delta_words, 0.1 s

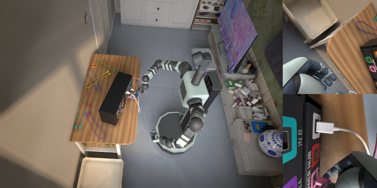R -24 1610 1023, -89 27 -38, 21 95 22, 0, tips 6 31 104, 13 49 106, 6 38 53, -8 36 47. L 168 1439 580, -36 19 91, 40 -86 33, 24, tips 12 -21 104, 18 -58 106, 3 -57 105, -10 -58 102. Base. Camera 1658, 5 83 55, 100 -5 0

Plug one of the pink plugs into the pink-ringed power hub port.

R right 1 near 1 tipaway 0t507497499i501502499m500499506r500498505 L right 0 close 1t500500500i500500500m500500500r500500500 B500500500
